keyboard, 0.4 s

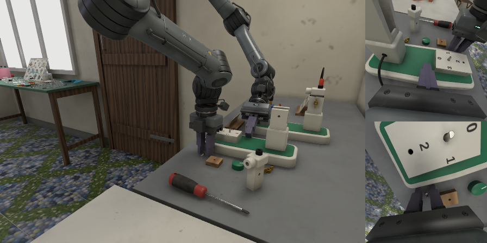R 67 312 627, 0 100 0, 78 0 -62, 22. L 221 275 677, -41 56 -71, -86 1 51, 0. Base. Camera 1127, -1 32 95, 100 2 0

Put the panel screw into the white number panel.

R> f4 x22
